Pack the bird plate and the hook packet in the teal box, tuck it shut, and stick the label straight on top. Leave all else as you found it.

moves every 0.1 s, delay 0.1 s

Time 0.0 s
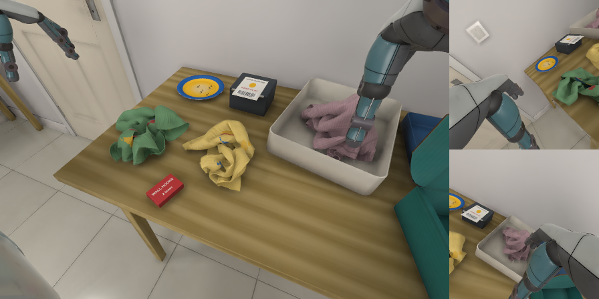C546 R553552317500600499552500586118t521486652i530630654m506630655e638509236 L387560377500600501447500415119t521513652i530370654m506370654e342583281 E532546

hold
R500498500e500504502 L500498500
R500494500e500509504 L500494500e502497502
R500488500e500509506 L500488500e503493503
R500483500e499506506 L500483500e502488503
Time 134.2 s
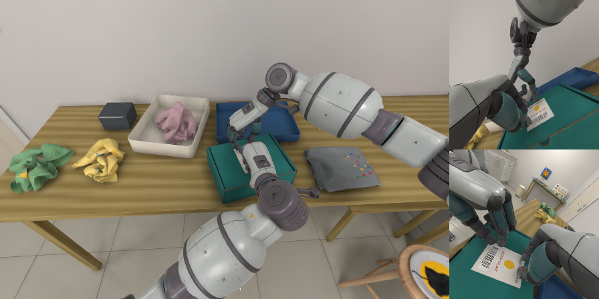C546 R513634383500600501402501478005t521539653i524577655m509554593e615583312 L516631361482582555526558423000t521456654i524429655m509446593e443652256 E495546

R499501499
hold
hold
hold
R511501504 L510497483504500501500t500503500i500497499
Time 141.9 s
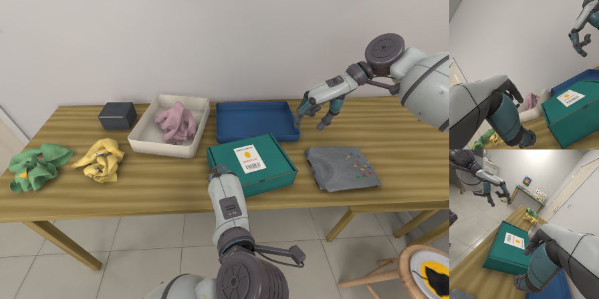C546 R565610382486599500401486494035t521519653i521596654m509555593e646571289 L496617324479576561524565428050t521490653i521394655m509446593e424656235 E495546

R500499499
L500500500
hold
hold
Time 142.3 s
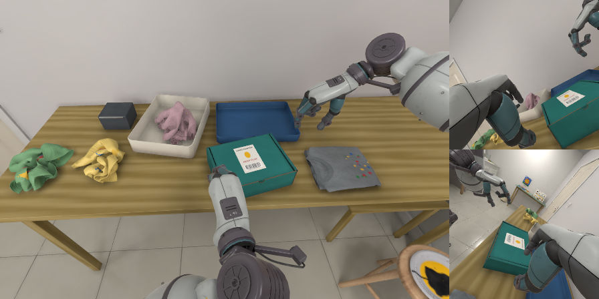C546 R565610382486599500401486494035t521519653i521596654m509555593e647571288 L496617324479576561524565428050t521490653i521394655m509446593e424656235 E495546

hold
hold
hold
L500500500
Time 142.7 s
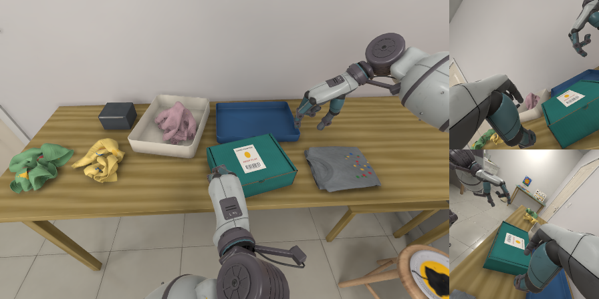C546 R565610382486599500401486494035t521519653i521596654m509555593e647571288 L496617324479576561524565428050t521490653i521394655m509446593e424656235 E495546

hold
hold
hold
hold
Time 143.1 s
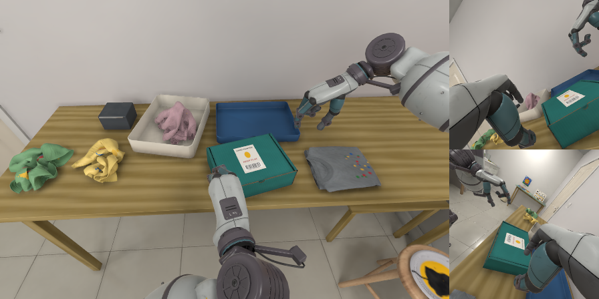C546 R565610382486599500401486494035t521519653i521596654m509555593e647571288 L496617324479576561524565428050t521490653i521394655m509446593e424656235 E495546

done
